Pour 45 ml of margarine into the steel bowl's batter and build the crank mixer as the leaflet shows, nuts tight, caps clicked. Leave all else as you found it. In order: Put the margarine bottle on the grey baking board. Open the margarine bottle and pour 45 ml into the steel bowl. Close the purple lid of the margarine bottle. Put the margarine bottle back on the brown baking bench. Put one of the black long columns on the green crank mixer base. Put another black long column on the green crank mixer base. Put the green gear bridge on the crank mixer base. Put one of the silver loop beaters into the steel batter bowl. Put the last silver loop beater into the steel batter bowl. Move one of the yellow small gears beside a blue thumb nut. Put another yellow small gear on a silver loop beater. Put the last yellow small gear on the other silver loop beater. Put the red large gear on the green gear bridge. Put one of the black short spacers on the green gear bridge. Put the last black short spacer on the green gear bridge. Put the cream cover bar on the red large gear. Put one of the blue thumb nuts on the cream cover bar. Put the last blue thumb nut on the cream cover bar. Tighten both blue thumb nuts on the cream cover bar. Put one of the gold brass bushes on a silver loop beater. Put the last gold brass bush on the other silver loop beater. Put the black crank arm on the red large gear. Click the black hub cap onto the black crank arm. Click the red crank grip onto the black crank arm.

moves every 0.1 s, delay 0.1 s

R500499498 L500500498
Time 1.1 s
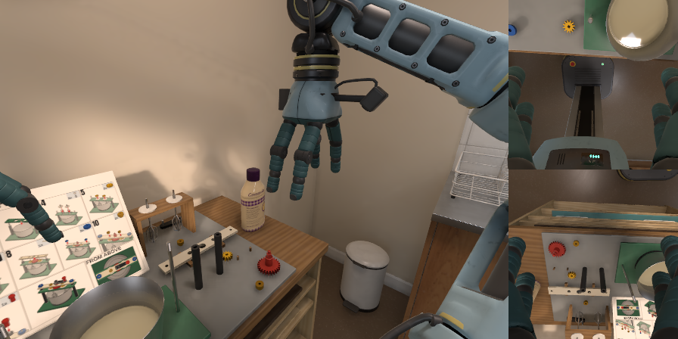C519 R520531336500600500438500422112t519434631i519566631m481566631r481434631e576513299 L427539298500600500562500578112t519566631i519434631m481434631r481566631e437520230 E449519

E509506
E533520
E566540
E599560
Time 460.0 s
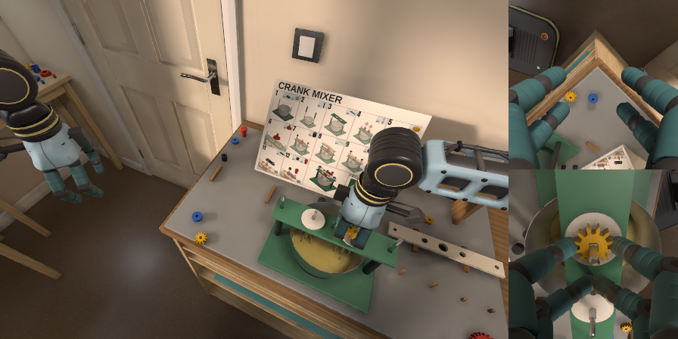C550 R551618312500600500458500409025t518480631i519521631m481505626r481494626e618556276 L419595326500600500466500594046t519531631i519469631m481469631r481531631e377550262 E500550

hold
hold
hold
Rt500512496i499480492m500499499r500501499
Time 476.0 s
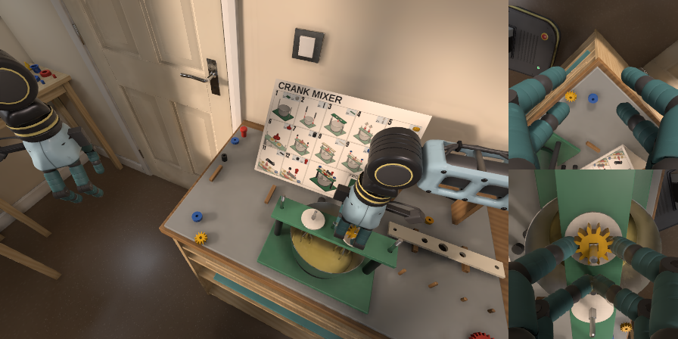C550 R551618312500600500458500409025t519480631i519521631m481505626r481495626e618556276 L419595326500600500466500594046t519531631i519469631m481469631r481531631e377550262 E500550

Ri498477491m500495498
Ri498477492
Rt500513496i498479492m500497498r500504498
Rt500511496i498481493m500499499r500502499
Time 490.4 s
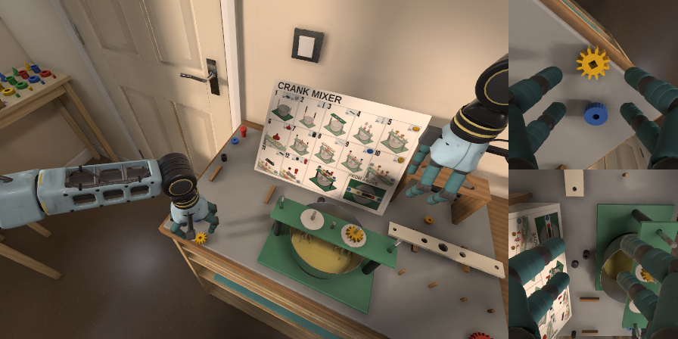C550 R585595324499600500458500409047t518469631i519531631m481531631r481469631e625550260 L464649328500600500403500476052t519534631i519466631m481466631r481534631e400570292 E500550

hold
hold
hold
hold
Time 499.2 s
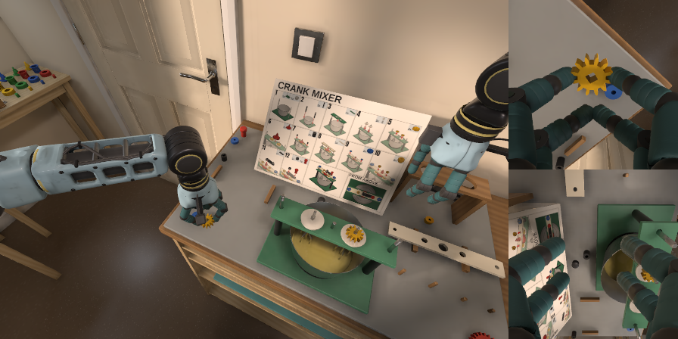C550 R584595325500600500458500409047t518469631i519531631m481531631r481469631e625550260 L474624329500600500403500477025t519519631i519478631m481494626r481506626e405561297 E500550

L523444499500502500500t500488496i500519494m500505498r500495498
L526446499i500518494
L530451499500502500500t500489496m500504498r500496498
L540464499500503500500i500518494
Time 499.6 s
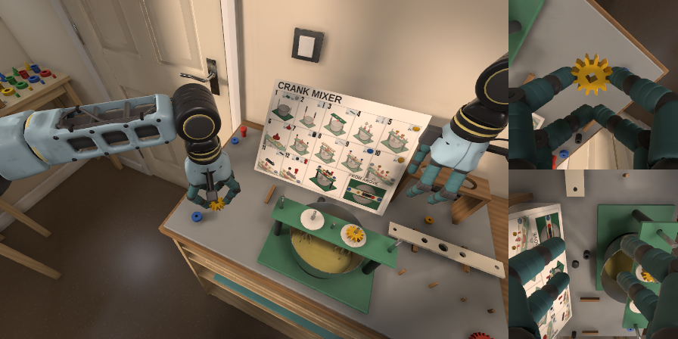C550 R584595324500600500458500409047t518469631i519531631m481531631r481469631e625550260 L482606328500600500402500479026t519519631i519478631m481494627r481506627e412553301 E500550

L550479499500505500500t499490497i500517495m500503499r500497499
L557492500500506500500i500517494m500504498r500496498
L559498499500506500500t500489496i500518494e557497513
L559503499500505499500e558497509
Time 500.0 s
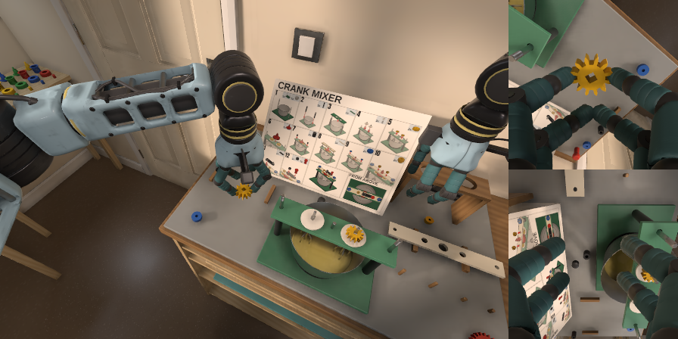C550 R584595325500600500458500409047t518469631i519531631m481531631r481469631e625550260 L503599329499600500401499486026t518519631i519477631m481494627r481506627e430550307 E500550

L559506499501505499500t500490497i500517495m500503499r500497499
L557510499501504499500
L554512499501504499500i500518494m500504498r500496498
L545511499
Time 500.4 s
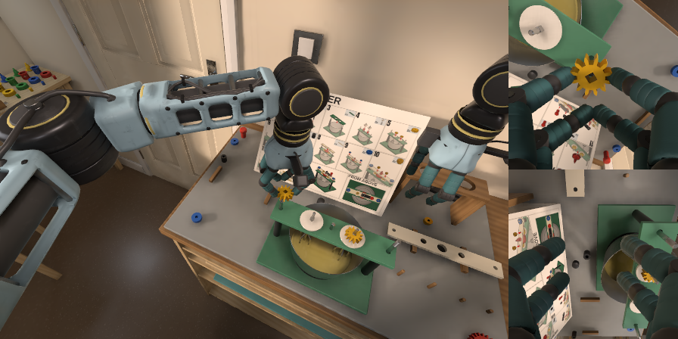C550 R584596324500600500458500409047t518469631i519531631m481531631r481469631e625550260 L524603328499600499400499491026t518519631i519477631m481494627r481507627e450552307 E500550

L535509499501502499500i500517495m500503499r500497499
L520506499
Lt500491497i500516495m500502499r500498499
Lt500492497i500515495m500501499r500499499
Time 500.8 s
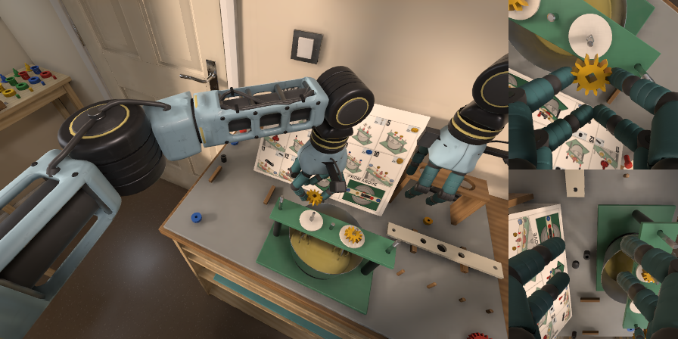C550 R584596324500600500458500409047t518469631i519531631m481531631r481469631e624550260 L533605328499600500400499492026t518519631i519477631m481493627r481507627e460553305 E500550

Lt500492498i500514496m500501500
hold
Lt500489497i500519493m500505498r500495498
Lt500488496m500506497r500494497
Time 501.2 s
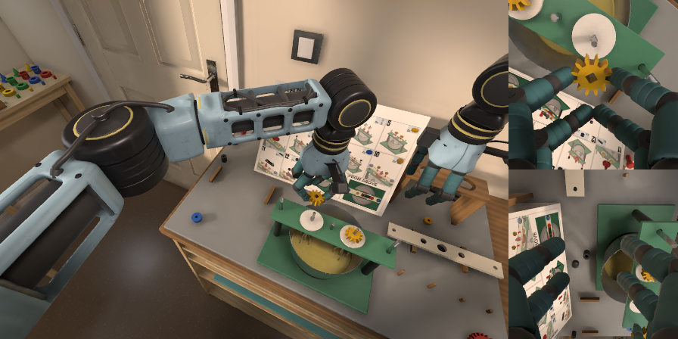C550 R584596324500600500458500409047t518469631i519531631m481531631r481469631e625550260 L533606328500600500400500492026t518520631i519477631m481493627r481507627e460553305 E500550

Lt500490497i500518494m500504498r500496499
Lt500491497i500515495m500501499r500499499
Lt500492498i500513496m500499500r500501500
Lt500493498i500512496r500501500
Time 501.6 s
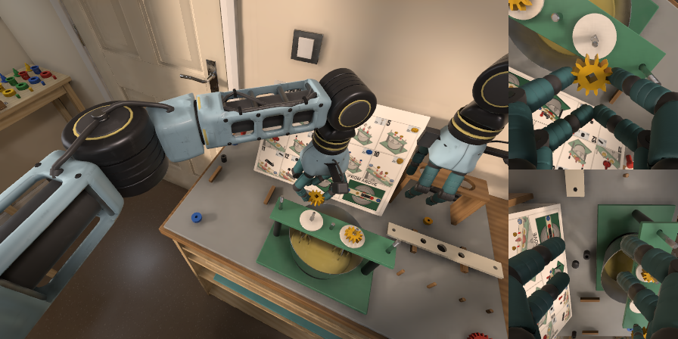C550 R584596324500600500458500409047t518469631i519531631m481531631r481469631e624550260 L533606328500600500400500492026t518520631i519478631m481493627r481507627e460553306 E500550

Li500513496
L499499499t500491497i500514495m500502499r500498499
Li500516495m500503499r500497499
Lt500490497
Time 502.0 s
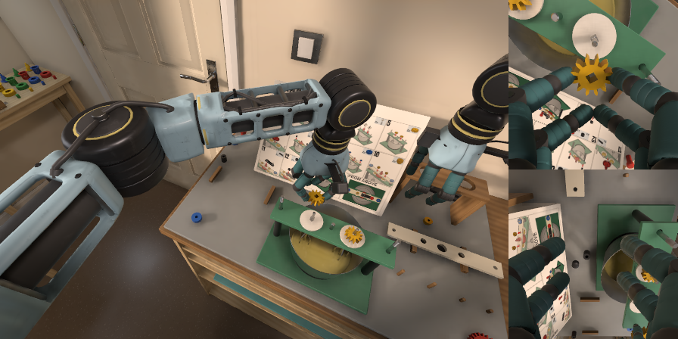C550 R584596324500600500458500409047t518469631i519531631m481531631r481469631e625550260 L533606328500600500400500492026t518520631i519478631m481493627r481508627e460553305 E500550

Lm500503499r500497499
hold
Lt500491497i499515495m500502499r500498499
Li499514495m500501499
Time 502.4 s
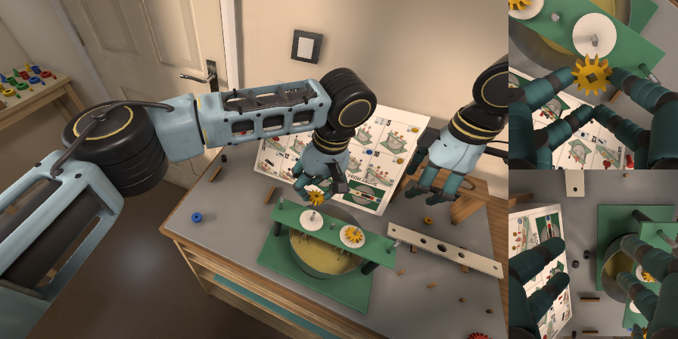C550 R584596324500600500458500409047t518469631i519531631m481531631r481469631e625550260 L533606329500600500400500492026t518520631i519478631m481493627r481507627e460553305 E500550

Lt500492497i499514496r500499500
Li499514496m500501500
Lt500490497i499516495m500503499r500497499
Lt500487495i499521492m500508496r500493496
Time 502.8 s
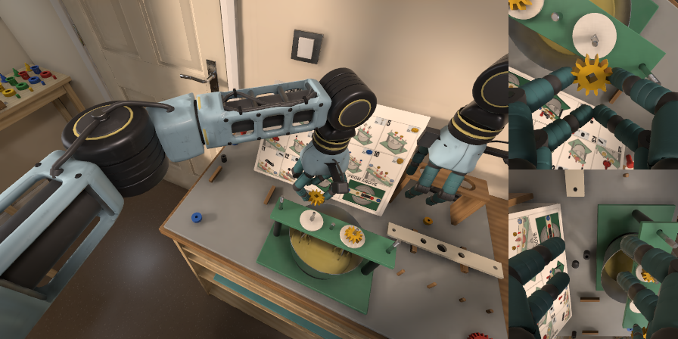C550 R584596324500600500458500409047t518469631i519531631m481531631r481469631e625550260 L533606329500600500400500492026t518520631i519478631m481493627r481507627e460553305 E500550

Lt500486495i499523491m500509495r500491495
Lt500487495i499521492m500507496r500493496
Lt500487495i499523491m500508496r500492496
Lt500486495i499524491m500509496r500491496
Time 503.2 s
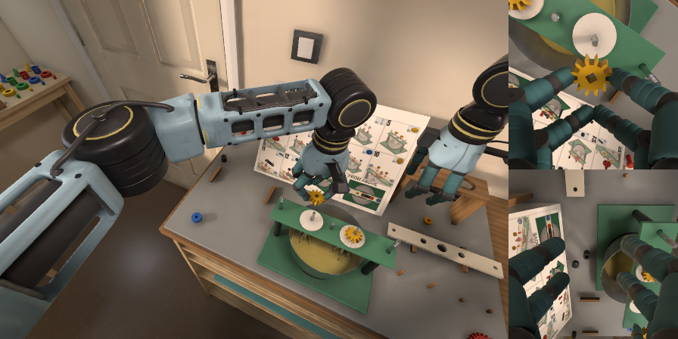C550 R584596324500600500458500409047t518469631i519531631m481531631r481469631e625550260 L533606329500600500400500492025t518519630i519478631m481494626r481506626e460553305 E500550

Lt500485495i499525490m500510495r500490495
Li499526489m500511494
Li499525490m500510495
Lt500486495i499524490m500509495r500491495
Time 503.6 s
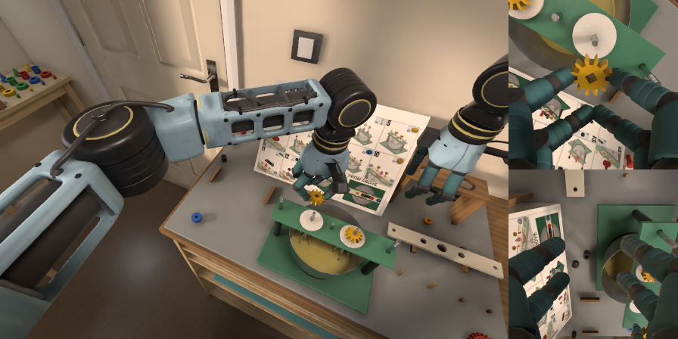C550 R584596324500600500458500409047t518469631i519531631m481531631r481469631e625550260 L533606329500600500400500492025t518519630i519478631m481494626r481506626e460553305 E500550

Li499523491m500508496r500492496
Lt500487495i499523491
Lt500487496i499522492
Li499522492r500493497
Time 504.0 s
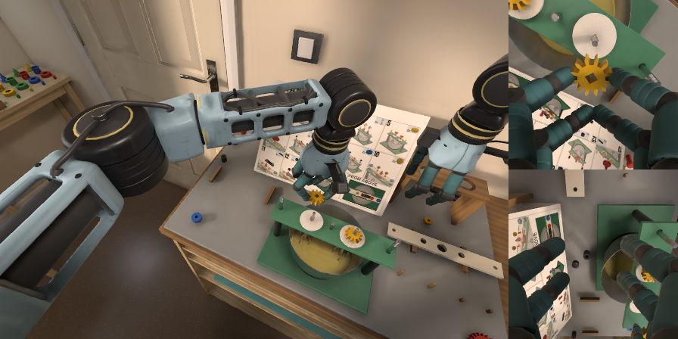C550 R584596324500600500458500409047t518469631i519531631m481531631r481469631e625550260 L533606329500600500400500492025t518519630i519478631m481494626r481506626e460553305 E500550

Li499523491
Li499522492m500507497
Lt500488496i498521492m500506497r500494497
Lt500489496i498519493m500505498r500495498
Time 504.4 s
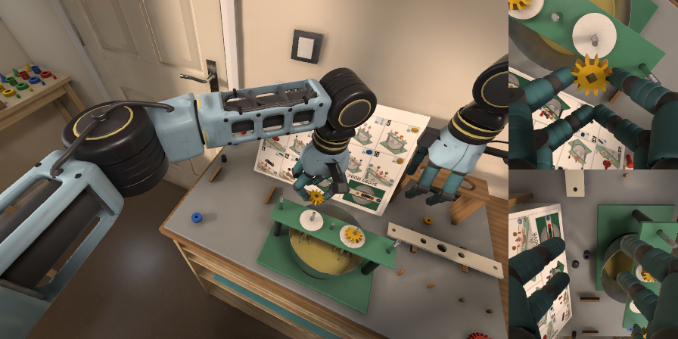C550 R584596324500600500458500409047t518469631i519531631m481531631r481469631e625550260 L533606329500600500400500492025t518519631i519478631m481494627r481506627e460553305 E500550

Li498518493m500504498r500496498
Lt500490497i498518494
Li498518494
Li498518494
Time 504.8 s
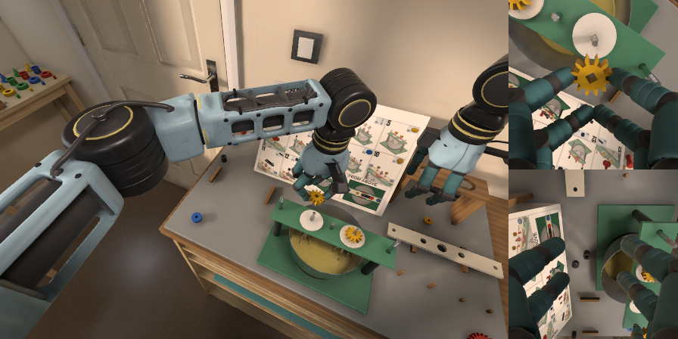C550 R584596324500600500458500409047t518469631i519531631m481531631r481469631e625550260 L533606329500600500400500492026t518519631i519478631m481494627r481506627e460553305 E500550

Li498518494m500504498r500496498
Li498517494
Li498517494m500503499r500497499
Li498517494
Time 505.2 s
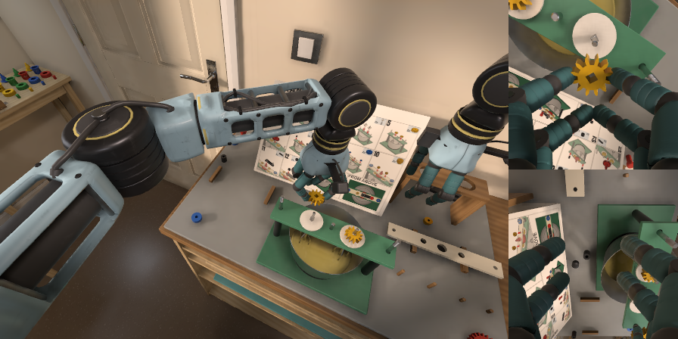C550 R584596324500600500458500409047t518469631i519531631m481531631r481469631e625550260 L533606329500600500400500492026t518520631i519478631m481494627r481506627e460553305 E500550

Li498517494
Lt500491497i498516494
Li498516495m500502499r500498499
Li498515495
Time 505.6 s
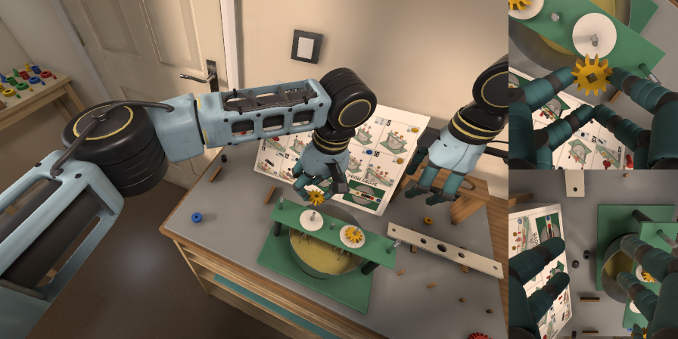C550 R584596324500600500458500409047t518469631i519531631m481531631r481469631e625550260 L533606329500600500400500492026t518520631i519478631m481494627r481507627e460553305 E500550

Li498516495
Lt501490497i498517494m500503498r500497498
Li498517494m500504498r500496498
Li498518494
